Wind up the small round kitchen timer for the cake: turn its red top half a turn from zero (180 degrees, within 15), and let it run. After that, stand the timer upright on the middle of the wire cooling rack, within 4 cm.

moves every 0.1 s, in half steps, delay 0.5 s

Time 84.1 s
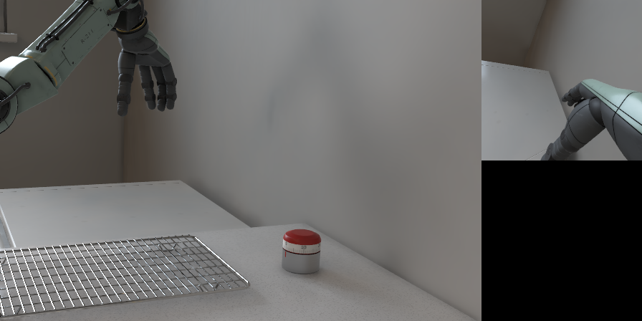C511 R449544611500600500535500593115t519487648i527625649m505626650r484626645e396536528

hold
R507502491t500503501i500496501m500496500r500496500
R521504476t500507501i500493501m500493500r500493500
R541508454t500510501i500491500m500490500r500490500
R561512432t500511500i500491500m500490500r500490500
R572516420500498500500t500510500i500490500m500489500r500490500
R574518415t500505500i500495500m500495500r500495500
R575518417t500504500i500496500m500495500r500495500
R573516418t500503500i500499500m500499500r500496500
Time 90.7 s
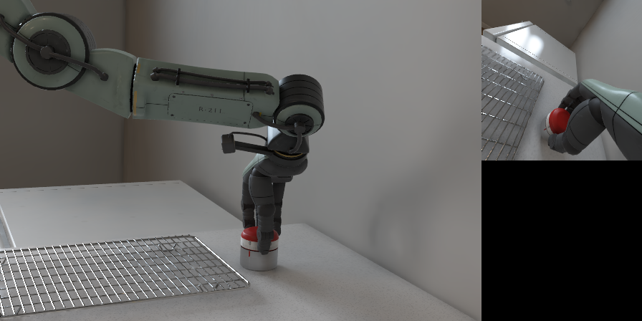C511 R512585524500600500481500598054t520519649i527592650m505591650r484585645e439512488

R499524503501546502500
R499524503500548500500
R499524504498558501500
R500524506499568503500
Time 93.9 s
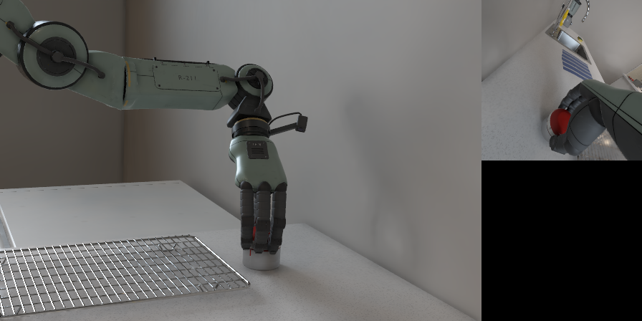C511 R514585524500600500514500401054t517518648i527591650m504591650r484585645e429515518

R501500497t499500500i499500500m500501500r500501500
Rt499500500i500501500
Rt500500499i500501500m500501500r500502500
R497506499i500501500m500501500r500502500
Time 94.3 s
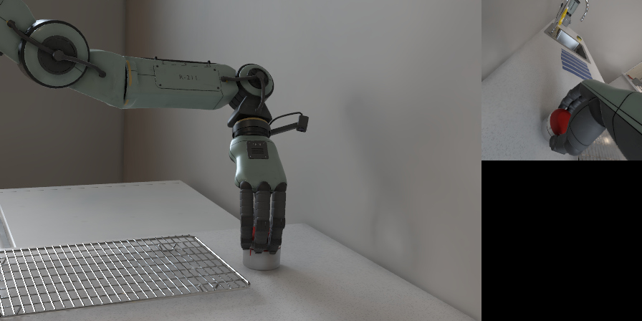C511 R514585524501600500513500401054t517518648i527591650m504591650r484585645e429515518

R500514500t500497500i500504500m500504500r500504500
R501522502t501494501i500509500m500508500r500510500
R499520503t502495501i500507500m501507500r500513500
R499516503t502499501
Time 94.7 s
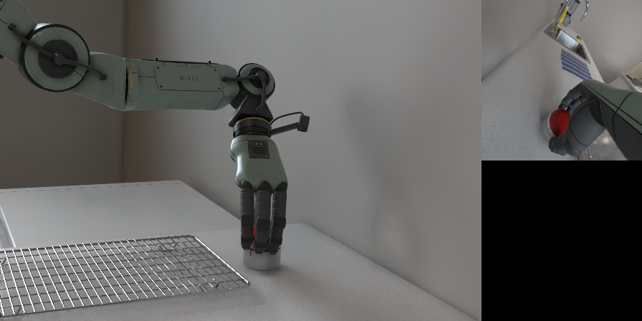C511 R514585524500600500513500401058t517515649i527592650m504592650r484585645e429516517

R498508501t501502500
Rt501502500
hold
hold
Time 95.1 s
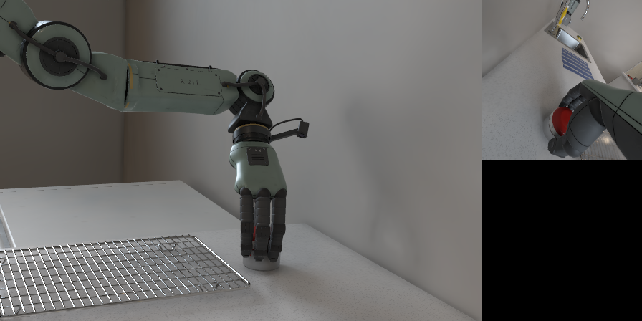C511 R514589524500600500513500401069t517511649i527599650m504598650r484593646e429515518

R500502500t500501500i500499500m500498500r500498500
Rt500505500i500496500m500495500r500495500
Rm500495500
Rt500504500i500495500m500495500r500495500
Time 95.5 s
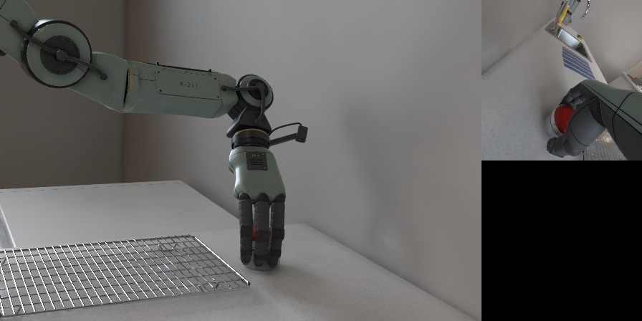C511 R514590524500600500513500401070t519512649i527600650m505600650r484600645e429515518

Rt500504500i500495500m500495500r500495500
Rt500504500i500495500m500495500r500495500
Rt500499500i500495500m500499500r500495500
Rt500505499i500497499m500498499r500496500
Rt501515498i500493499m500496499
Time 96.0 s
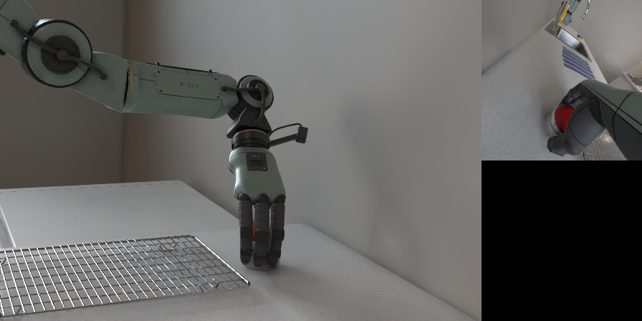C511 R514590524500600500513500401063t519515649i527597650m505596650r484596646e430514518

Rt502525496i500489498m500494498
Rt502526495i500487498m500493498
Rt502526495i500485497m500490498r500499500
R500496500i500484497r500498500
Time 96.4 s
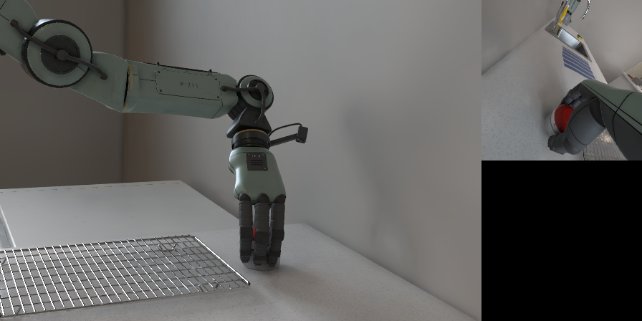C511 R514590524500600500513500401057t519516649i527593650m505593650r484590646e430514518

R500488500t501525495
R500478500500498500500
R493466498500494500500
R486456496500490500500
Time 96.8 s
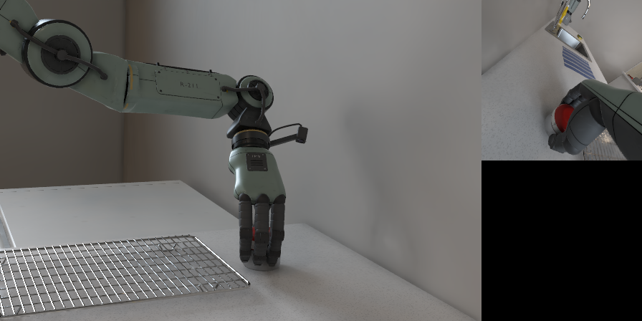C511 R514590524500600500513500401054t520519648i527592650m505593650r484588646e430514518

R483454493500488500500
R471468489500488500500
R454484482500490500500
R444494479499492503500
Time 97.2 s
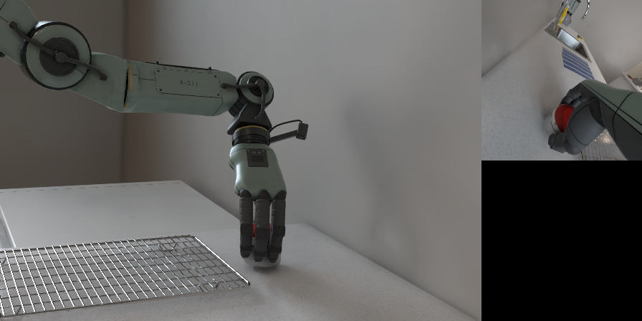C511 R514588524500600500513500401054t520519648i528592650m505592650r484586646e429516518

R439494477499490503500
R431496473500488500500
R424500469500486500500
R416500465500486500500
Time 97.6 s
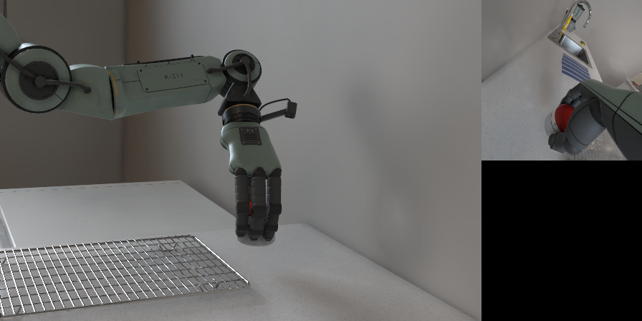C511 R510579522501600500522500402054t520519648i528592650m505592650r484586646e421526514

R409500464500486500500
R405500463498484501500
R405500463499482503500
R407500464499484503500
